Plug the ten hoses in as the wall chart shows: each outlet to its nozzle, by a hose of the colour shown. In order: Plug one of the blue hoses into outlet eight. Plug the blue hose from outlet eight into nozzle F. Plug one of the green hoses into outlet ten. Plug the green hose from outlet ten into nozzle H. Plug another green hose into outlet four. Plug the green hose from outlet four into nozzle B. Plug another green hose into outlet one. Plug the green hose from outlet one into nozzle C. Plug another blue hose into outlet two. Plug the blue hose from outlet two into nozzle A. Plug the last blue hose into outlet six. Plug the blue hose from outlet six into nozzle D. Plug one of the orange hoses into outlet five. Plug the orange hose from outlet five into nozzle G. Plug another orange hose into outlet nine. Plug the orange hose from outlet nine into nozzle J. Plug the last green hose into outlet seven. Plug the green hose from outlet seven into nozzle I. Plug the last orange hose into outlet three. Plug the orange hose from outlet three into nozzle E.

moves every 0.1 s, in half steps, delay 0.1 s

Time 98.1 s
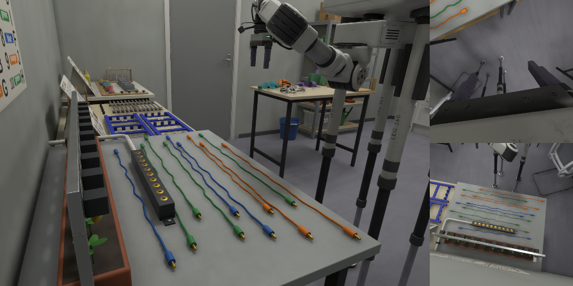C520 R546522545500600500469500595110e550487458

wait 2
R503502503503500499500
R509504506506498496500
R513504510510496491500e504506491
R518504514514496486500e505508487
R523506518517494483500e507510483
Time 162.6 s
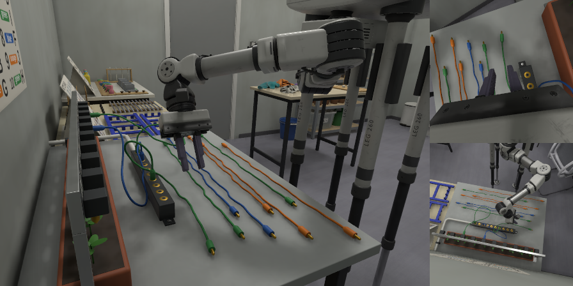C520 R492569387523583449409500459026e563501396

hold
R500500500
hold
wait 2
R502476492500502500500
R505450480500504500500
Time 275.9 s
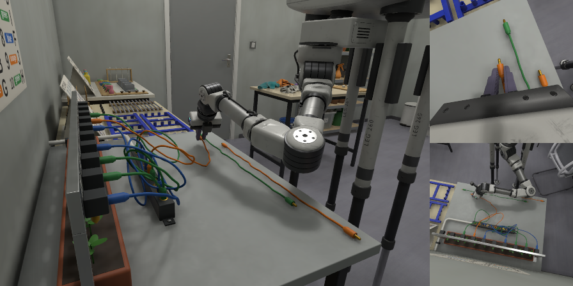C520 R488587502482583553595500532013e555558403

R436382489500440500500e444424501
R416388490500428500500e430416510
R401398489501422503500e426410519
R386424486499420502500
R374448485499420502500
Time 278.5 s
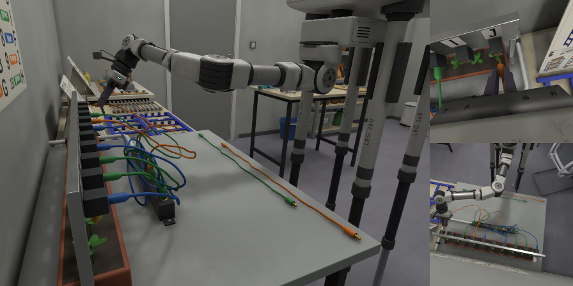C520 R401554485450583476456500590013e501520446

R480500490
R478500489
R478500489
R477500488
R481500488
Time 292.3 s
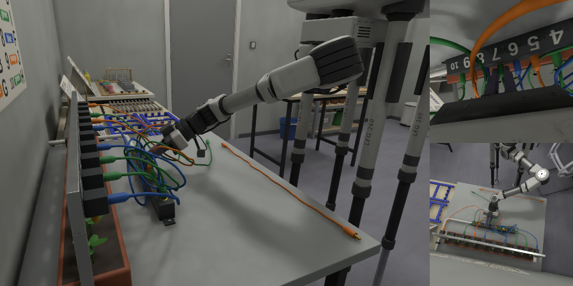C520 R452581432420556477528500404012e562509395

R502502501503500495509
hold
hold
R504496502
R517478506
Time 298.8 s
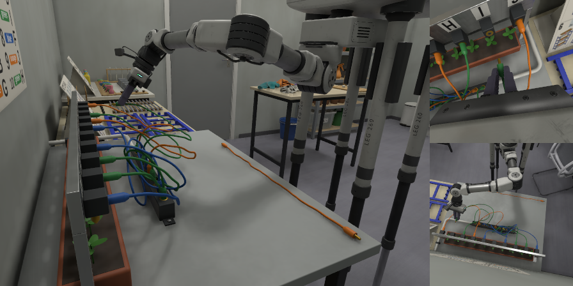C520 R423551475447583483468500595013e518497426

R452518474e479518521
R472514484498498499500
R486510493
R494504499500500500500
hold
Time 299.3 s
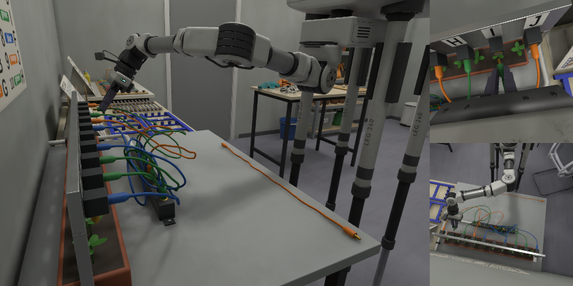C520 R410554468450583475456500590013e513501431

hold
hold
hold
R499500497
R494500495
R486500493
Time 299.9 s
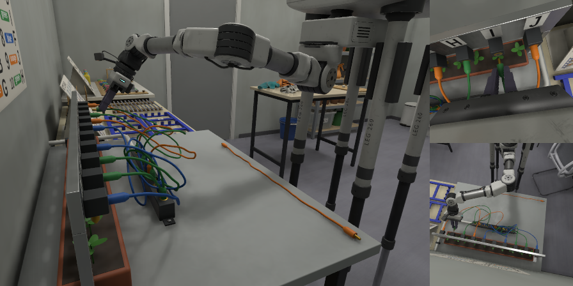C520 R409554468450583475456500590013e513501431

R479500492
R478500489
R477500488
R476500486
R481500488
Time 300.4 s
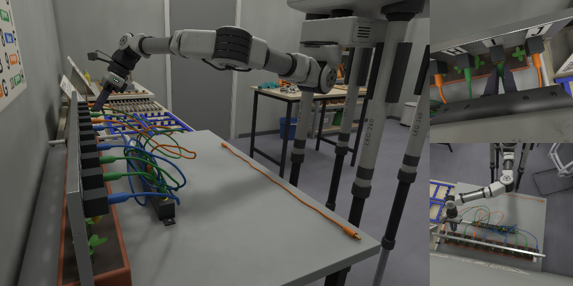C520 R405554466451584476456500590013e511503433

R482500487
R487500487
R485502486
R485502486498500504500
R483502485
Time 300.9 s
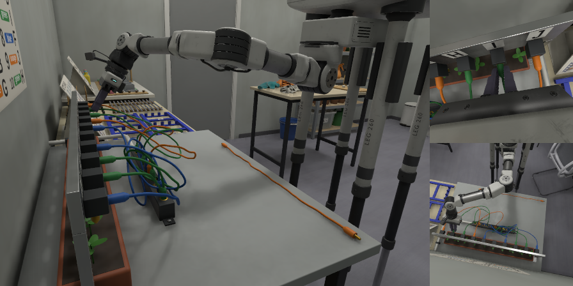C520 R404554466451584476456500590013e510504434

R484502483
hold
hold
R498502499499500502500
R500500500498498504510
R501500498497498505508
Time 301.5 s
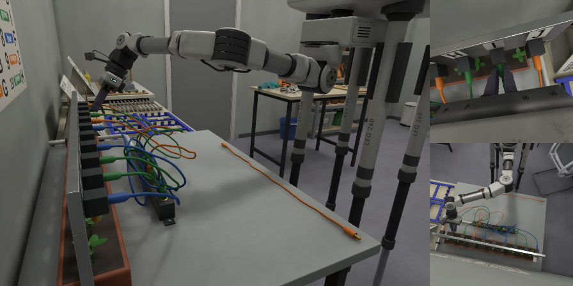C520 R404554466452584477457500590013e510504434

hold
hold
hold
hold
R503496504
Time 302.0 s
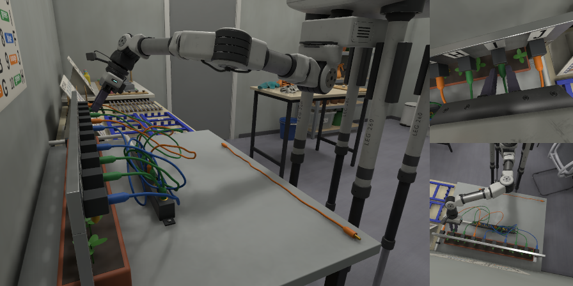C520 R404554465450583475456500590021e511504433

R518482509
R539464515500500500505
R569450510500496500500e535456470
R594450495501488498500e549448460
R613468466501478498500e562466442
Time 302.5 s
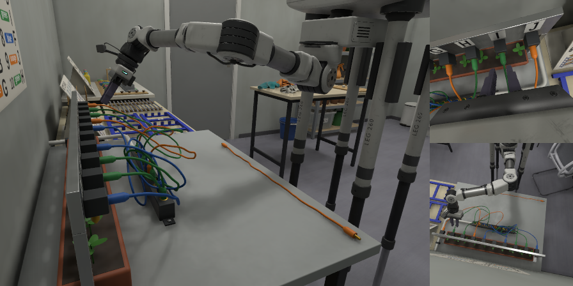C520 R412548468450583475456500590023e514499430

R622492438501470498500e570500425
R624506421500466500500e575508425
R625506419498466499500e582496433
R627504420499466497500e590484440
R627506420501466498500e591488447
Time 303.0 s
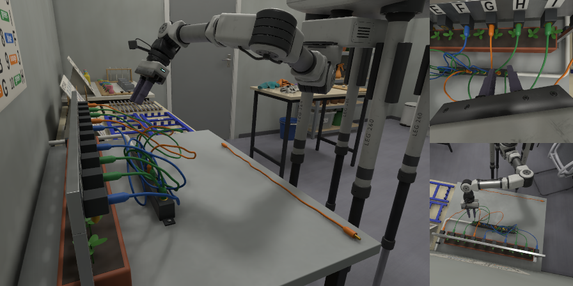C520 R441544454456583464436500577026e532495413

R625506419501464498500e595488451
R625506419499464497500e600490456
R623504418499464497500e604492462
R621506417499466497500e611496465
R616506414500466500500e611500474
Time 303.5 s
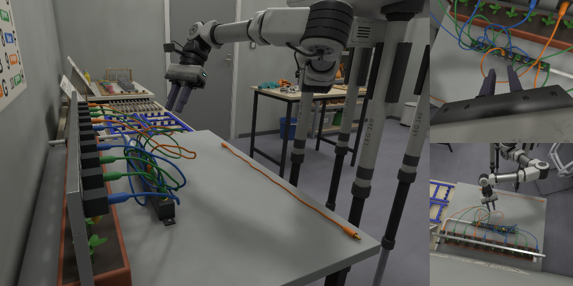C520 R473545434469583453416500555026e557492401

R611506414500466500500e613502480
R606506412501464498500e611502488
R602506410501464498500
R602504410499466497500
R603504413498466499500e610508508
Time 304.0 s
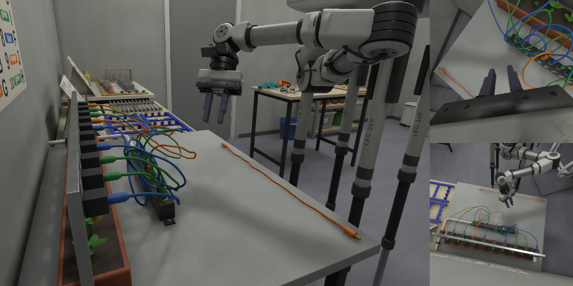C520 R503547410486583446403500525026e586493396

R609504415500466500500e615496521
R614504418500466500500e616490533
R619504423500466500500e615496539
R622506424500466500500e610508543
R623516427501464498500e599516542
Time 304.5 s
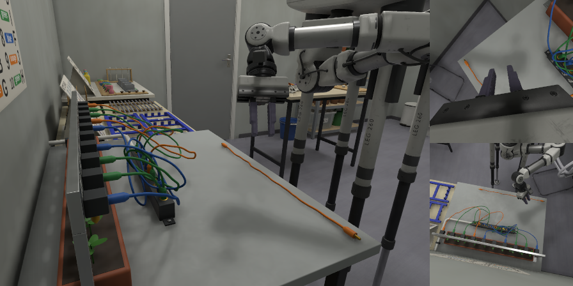C520 R532548390502583444400499496026e615493402

R623532431499464497500e591522542
R626562448498464499500e585534544
R626590466498464499500e582548543
R613610480500468500500e565552536
R592614485500474500500e547552528
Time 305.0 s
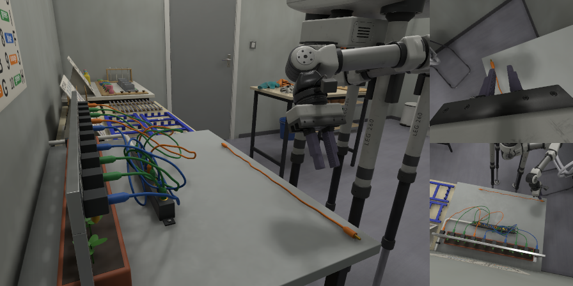C520 R563562376519583447406500465026e639501413

R558594486500484500500
R528566489
R508536493500498500500
R502518496
hold
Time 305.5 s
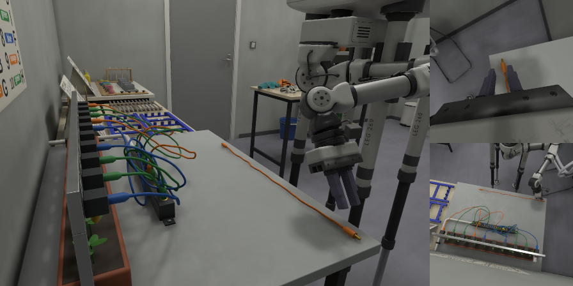C520 R574580374524583450410500456026e646511417

hold
hold
R500500500
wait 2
R501522494
R501544489e497520492
R502552487e495520491
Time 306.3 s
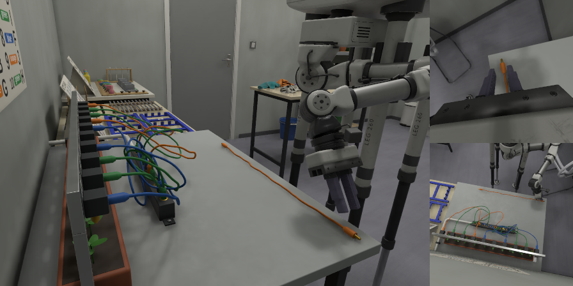C520 R574583373524583450410500456026e646512416

R504544488e498518495
R503536490
R504530493
R502518496
hold
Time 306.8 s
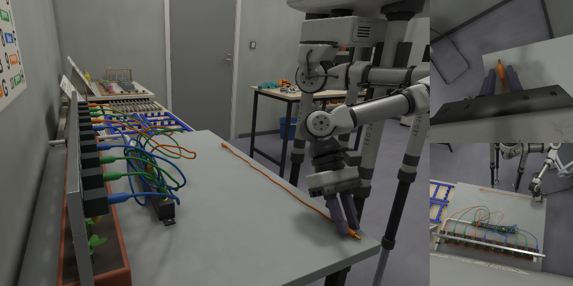C520 R575593370524583450410500456026e645518415

hold
R501502498500502500474
hold
hold
hold
hold
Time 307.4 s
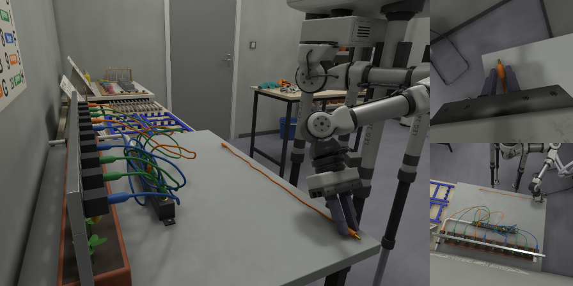C520 R575593370524583449410500457014e646518415

hold
hold
hold
R496476507
R489448513501502498500
R471416514501518494500e486444497
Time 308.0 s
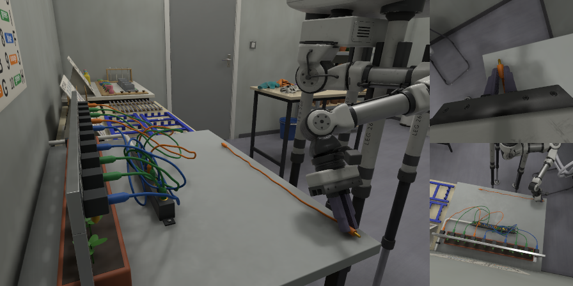C520 R574591371524583449410500457012e646518415

R451402509504538487500e477426493
R433400505509564478500e471418495
R426410501510582471500e471422499
R425416503511594470500
R431418508511596470500e496472507
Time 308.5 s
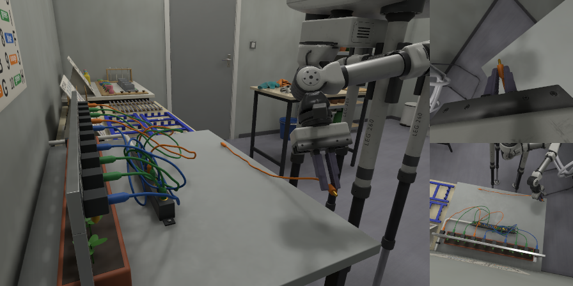C520 R560568373512583445402518504012e641501414

R437424514509596469500e502490505
R439436519504596469500e496486504
R435450524500596469500e488478501
R429462527497596470500e480480495
R421478530493596470500e474508476
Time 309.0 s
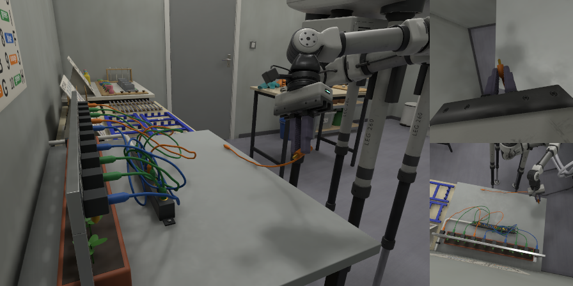C520 R544551377490585448445539574012e639494416

R414490534487596471500e469532463
R409498535480596472500e461526461
R407498534474594472500e453500468
R407498534469592472500e444484473
R408498533465590472500e443482476
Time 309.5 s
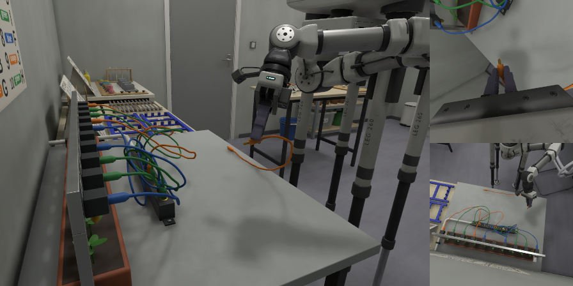C520 R521549386470582451526556578012e630496408

R406498532458588472500e440504468
R406498532454586475500e443520465
R407496534453586477500e444508474
R412498534452586476500e444486486
R417506537449584477500e452510481
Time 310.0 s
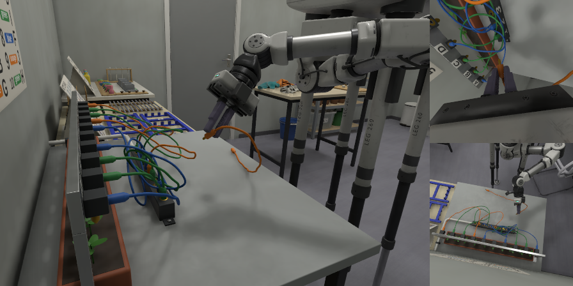C520 R498548394451573452578561512013e614495401

R425518534446582478500e456520481
R438536532444580479500
R450548529441578480500
R458562526440574482500
R462570519441568484500
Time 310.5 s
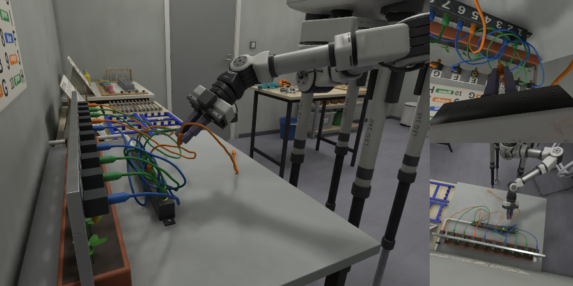C520 R482554402435563459572535440013e603497397

R458572508452552489500
R454568498466536492500
R456558489482520496500
R464544487
R478526489
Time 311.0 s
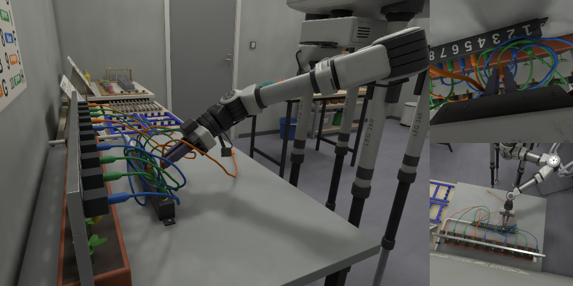C520 R470572403424556466541500409012e593504394

R489510495500500500500
R498504499
hold
hold
hold
hold
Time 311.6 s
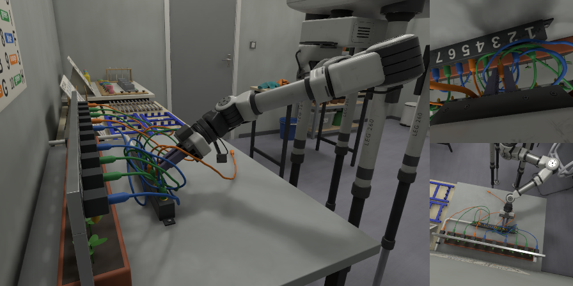C520 R468575402424556466541500409012e590507393

R496512494498500499500
R494522486
R482520478
R472508475
R479504483
R493504496
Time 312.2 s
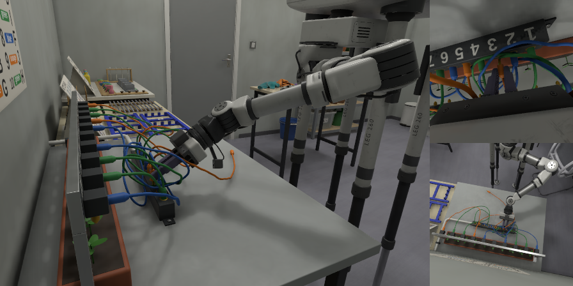C520 R465577399424556466540499408012e588509392

R510500512
R518496518
R517496515
R509496509
R504498502
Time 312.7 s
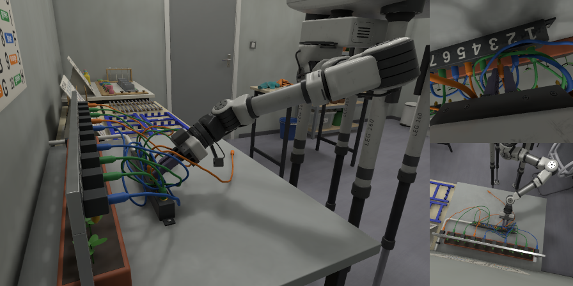C520 R466577401424556466541499409012e588508392

hold
hold
hold
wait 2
R493504492499490502500
R486510484499476502500
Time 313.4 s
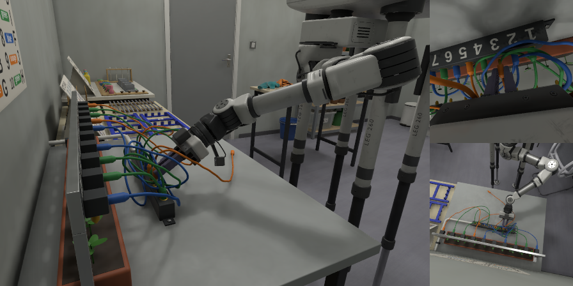C520 R467577401425556466541499409012e589508392

R478510473500458500500
R477504471500448500500
R485504477499460497500
R495502493498484499500
R508496515500520500500
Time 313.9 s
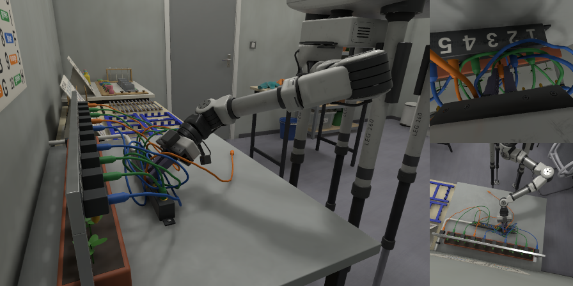C520 R462578395438556445566499425012e575514392

R518496531500544500500
R522494529500546500500
R520494519500536500500
R513496511500522500500
R507496504500510500500
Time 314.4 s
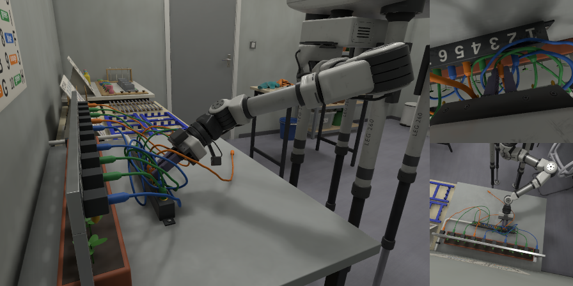C520 R466577400426555462545499411012e587510392

hold
hold
hold
hold
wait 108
R509504509503500499500
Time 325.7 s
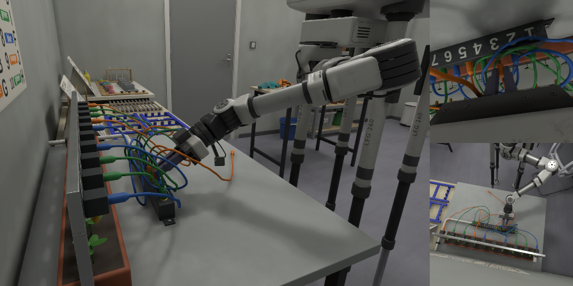C520 R467576401424555465541499409012e589509392

R518508518
R522508522
R522504524
R521502526
R518502522
